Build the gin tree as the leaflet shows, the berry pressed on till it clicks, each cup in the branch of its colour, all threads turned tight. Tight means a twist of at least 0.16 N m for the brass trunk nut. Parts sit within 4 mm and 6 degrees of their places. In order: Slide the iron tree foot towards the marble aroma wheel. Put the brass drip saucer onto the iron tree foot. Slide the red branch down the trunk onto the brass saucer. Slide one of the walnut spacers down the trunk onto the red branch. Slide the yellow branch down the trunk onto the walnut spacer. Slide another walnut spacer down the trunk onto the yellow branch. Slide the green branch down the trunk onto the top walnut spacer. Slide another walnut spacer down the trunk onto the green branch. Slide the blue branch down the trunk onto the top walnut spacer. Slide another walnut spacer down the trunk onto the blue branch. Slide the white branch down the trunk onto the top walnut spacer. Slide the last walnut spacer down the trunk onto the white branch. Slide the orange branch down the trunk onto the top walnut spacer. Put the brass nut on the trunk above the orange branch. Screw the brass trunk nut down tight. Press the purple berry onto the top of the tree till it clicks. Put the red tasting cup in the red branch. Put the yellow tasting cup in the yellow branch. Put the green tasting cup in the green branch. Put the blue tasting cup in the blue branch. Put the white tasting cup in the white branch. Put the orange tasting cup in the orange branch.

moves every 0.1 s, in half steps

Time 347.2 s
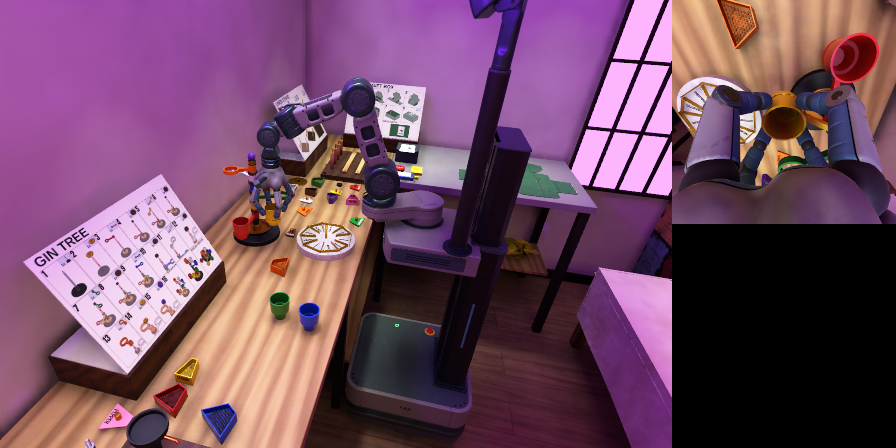C531 R455663545500600500456500590050t500466657i534500657m500535657r465500657e520567543

Rt500498500i502500500m500502500r498500500
Rt500496500i504500500m500504500r496500500
Rt500490500i510500500m500510499r490500500
Ri510500500m500509500r490500500
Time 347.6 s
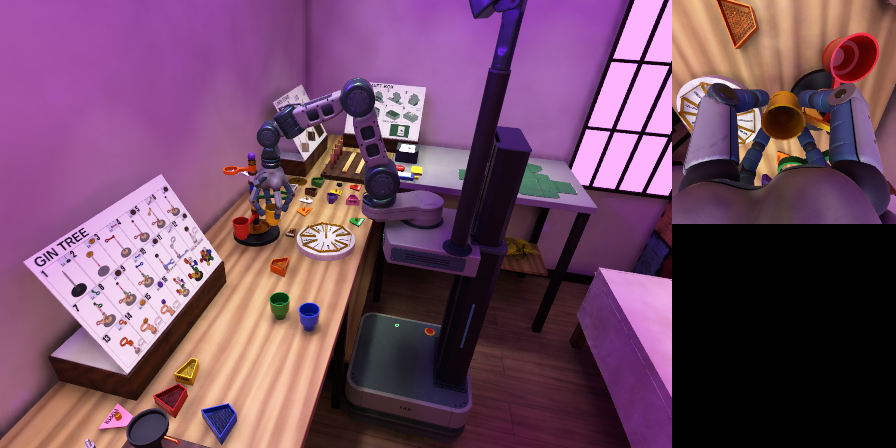C531 R455663545500600500456500590064t500458657i540500657m500541657r459500658e520567543

Rr493500500
Ri503500500r498500500
R500490500
R500474500
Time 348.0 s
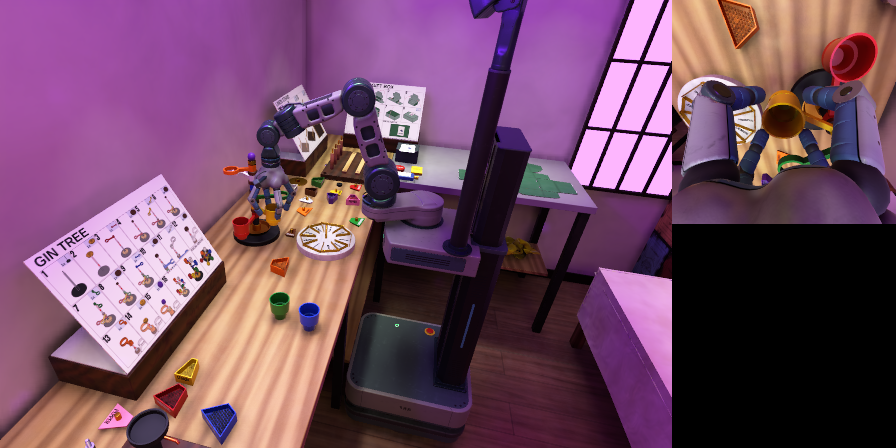C531 R455661545500600500456500590072t500455657i545500657m500545657r454500658e520567543

R500450489
R503424471
R505422441
R504440413
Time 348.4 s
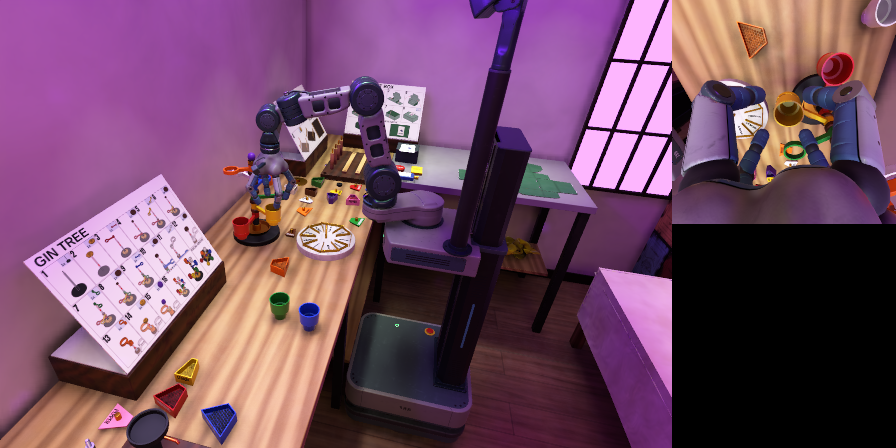C531 R455647536499600500456500590072t500455657i545500657m500545658r455500658e525565541

R498472391
R494504383
R492526382
R492538384
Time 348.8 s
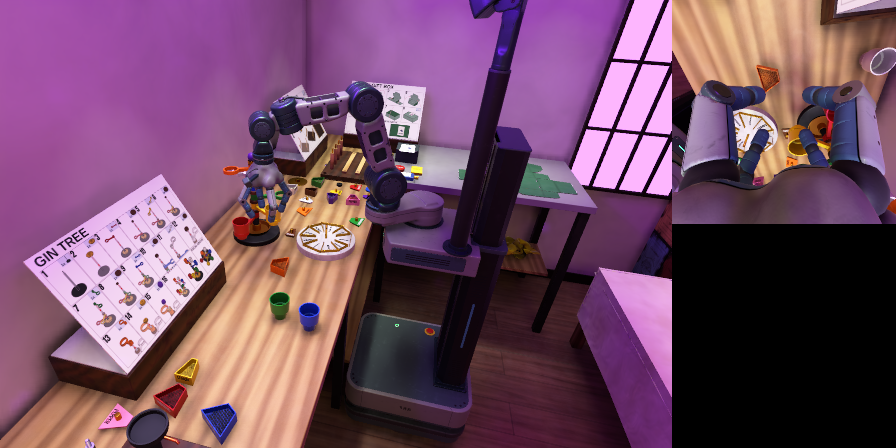C531 R454648512500600500456500590072t500455657i545500657m500545658r455500658e523567531

R492546384
R495548386
R504550387
R511550390
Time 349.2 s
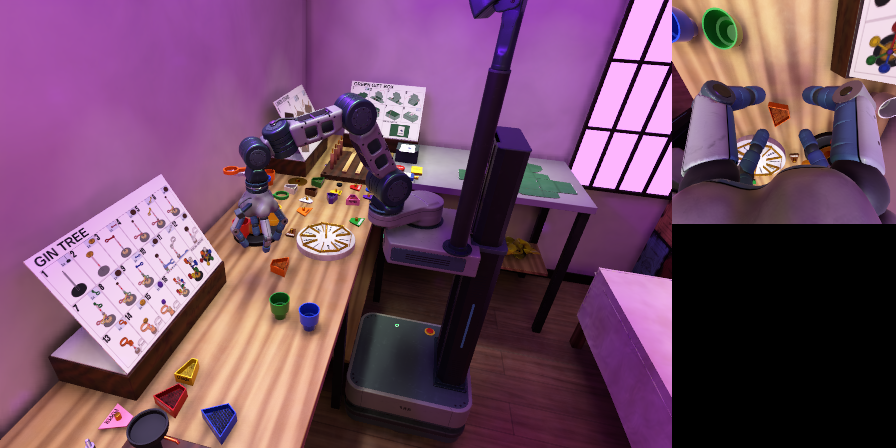C531 R454659488501600500456500590072t500455657i545500657m500545658r455500658e517572518

R523550393
R535548393
R548546401
R558542412
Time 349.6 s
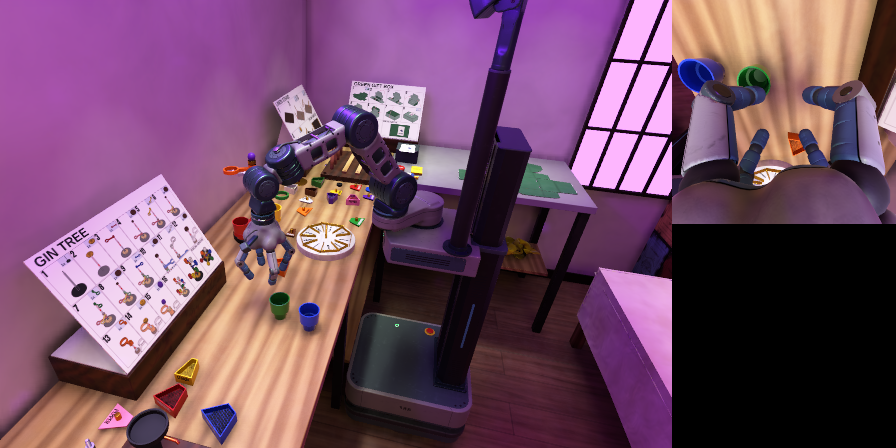C531 R462669466500600500456500590072t500455657i545500657m500545658r455500658e516577505

R556534432
R544522456
R527512477
hold
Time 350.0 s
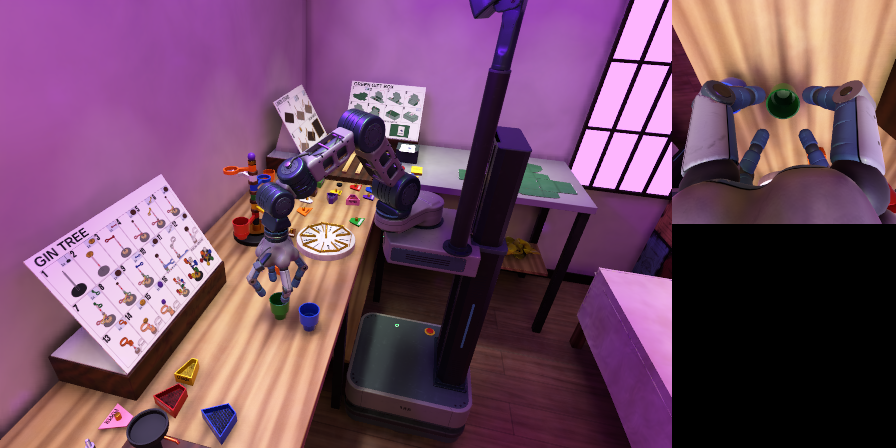C531 R470673457500600500456500590072t500455657i545500657m500545658r455500658e520577499

hold
hold
hold
R500514500
R500530500
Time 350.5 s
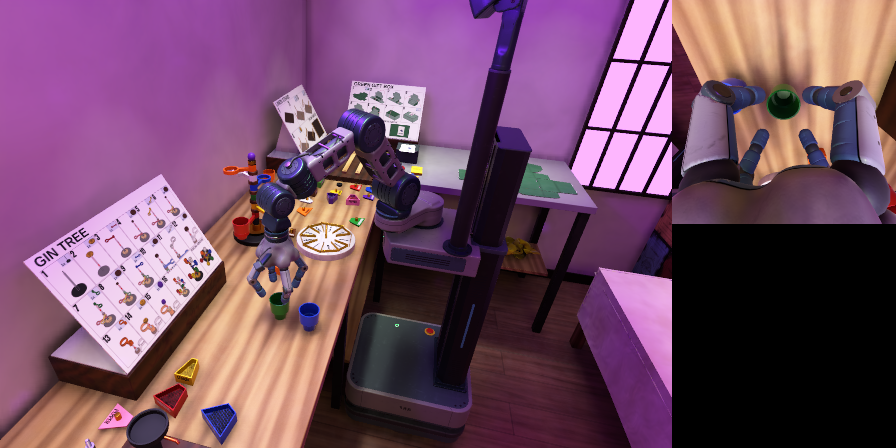C531 R470674457500600500456500590072t500455657i545500657m500545658r455500658e520578498

R500548500
R500554500
R500544500
R500526500
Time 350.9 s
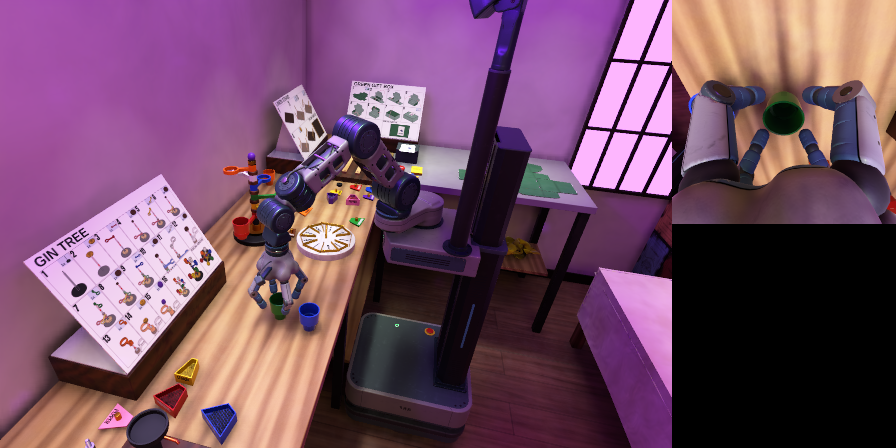C531 R470684457500600500456500590072t500455657i545500657m500545658r455500658e517581496

R501512503
hold
R500500500
hold
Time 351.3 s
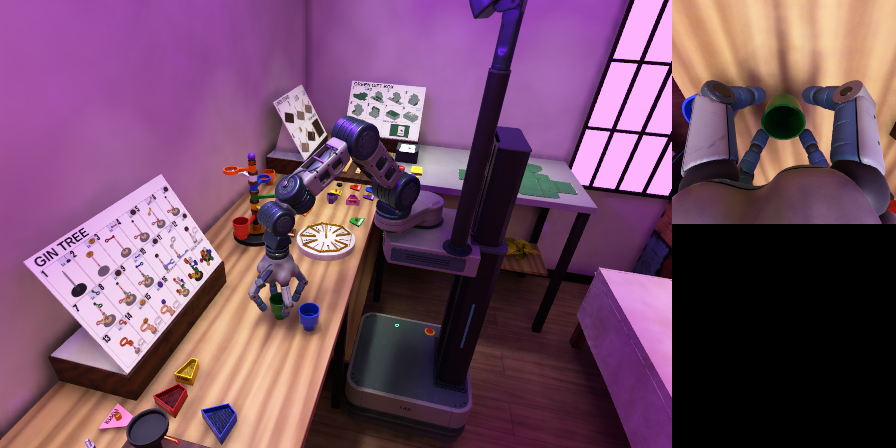C531 R470686457500600500456500590072t500455657i545500657m500545658r455500658e517581496

hold
Rt500511500i489500500m500489500r511500500
Rt500506499i491500498m500491498r510500498
Rt500503500i497500500m500496500r504500500
Rt500504500i496500500m500495500r504500500
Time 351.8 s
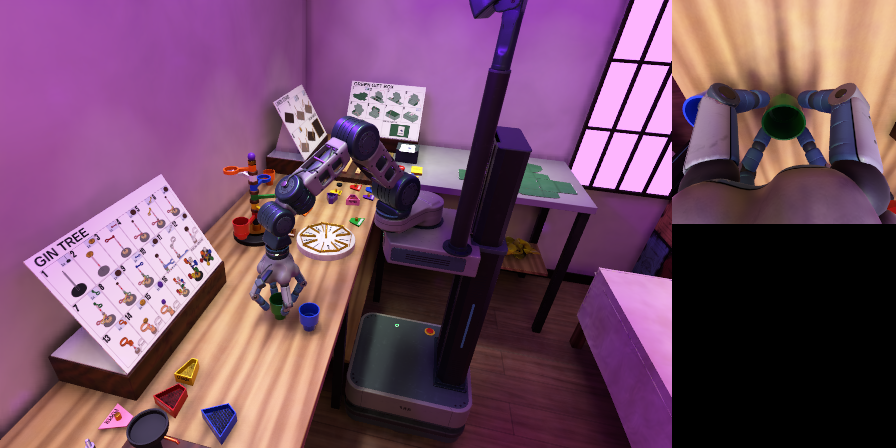C531 R470686457500600500456500590058t500461657i538500656m500538657r463500657e517581496

Rt500503501i498500501m500497501
Rt500504500
Rt500505499i492500498m500492498r509500498
Rt500512496i481500494m500481493r520500493
R499492502t500512495i481500493m500480492r520500492
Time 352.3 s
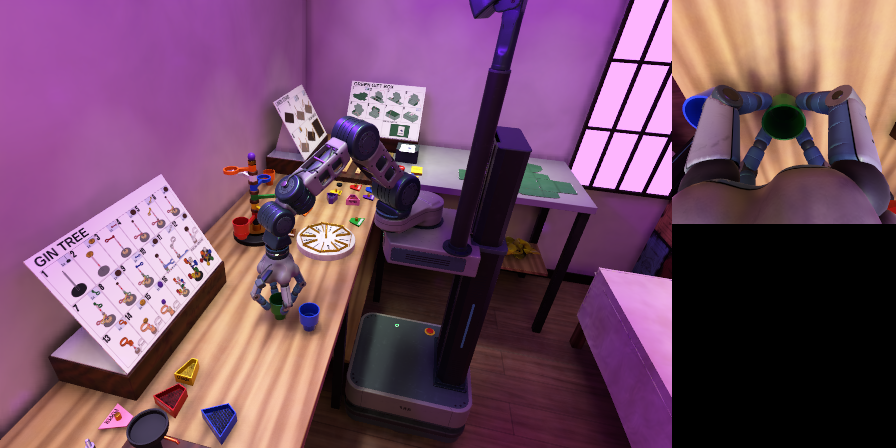C531 R470686457500600500456500590048t500466657i534500657m500533657r467500657e517581496

R499480502t500510497i485500495m500484494r516500494
R501458507t500507498i488500496m500487495r513500495
R502432516500502500500t500506498i490500496m500489496r512500496
R505418541500506500500t500506498i491500497m500490496r511500496
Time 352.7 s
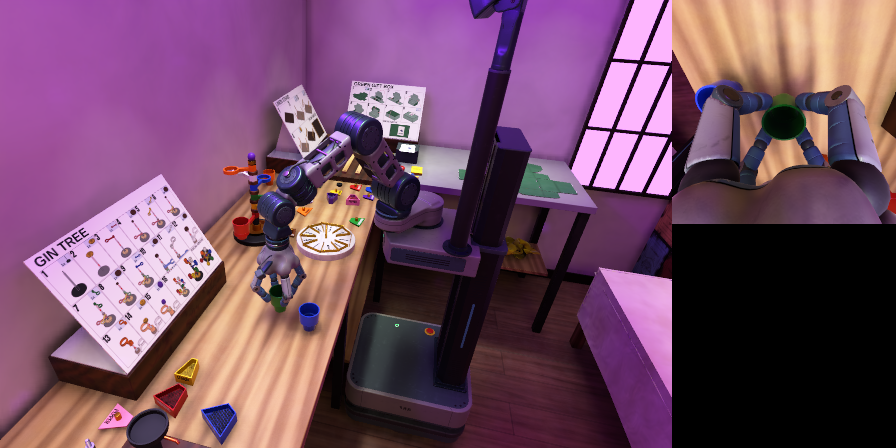C531 R470678459500600500456500590048t500466657i533500657m500533657r467500657e520578499

R505418571501508498500t500505498m500491497r510500497e540456551
R506428596501510498500i492500497r509500497e541458563
R506440606501512498500
R503448614503512499500i491500497m500490496r510500496
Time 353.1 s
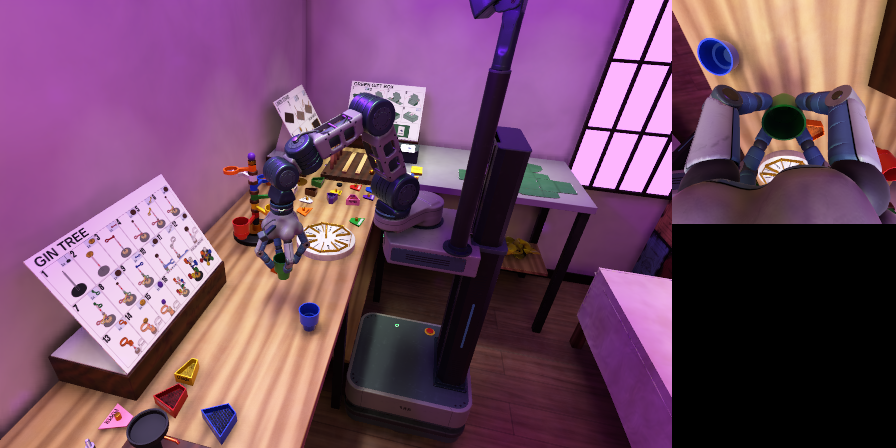C531 R471664473500600499461501592048t500466656i534500657m500533657r467500657e528569512

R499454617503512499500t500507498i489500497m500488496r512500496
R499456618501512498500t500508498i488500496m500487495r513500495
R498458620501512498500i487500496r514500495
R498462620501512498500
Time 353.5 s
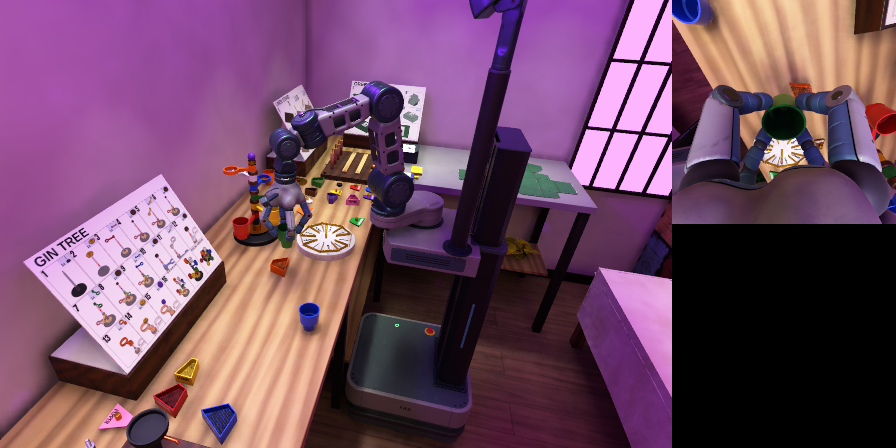C531 R471654498500600499470501595048t500466657i533500657m500533657r467500657e536564525

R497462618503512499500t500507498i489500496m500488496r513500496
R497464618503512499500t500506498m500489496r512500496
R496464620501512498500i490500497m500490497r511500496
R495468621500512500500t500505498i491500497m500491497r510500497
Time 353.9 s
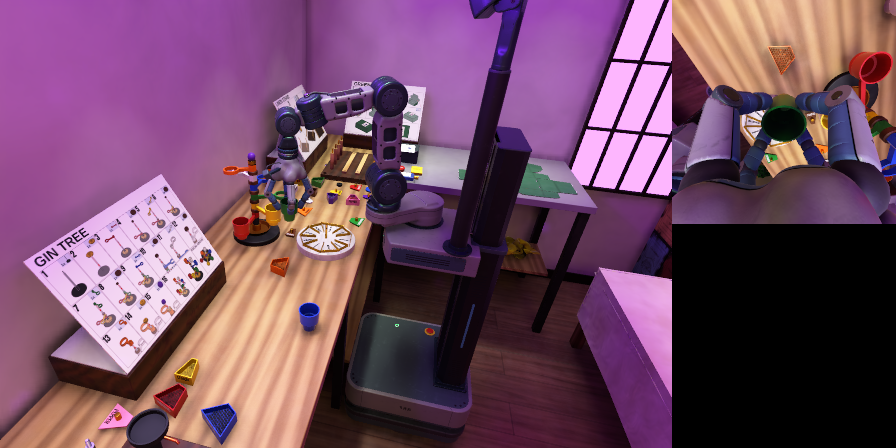C531 R471646523500600500478500598047t500466657i533500657m500533657r467500657e540563535

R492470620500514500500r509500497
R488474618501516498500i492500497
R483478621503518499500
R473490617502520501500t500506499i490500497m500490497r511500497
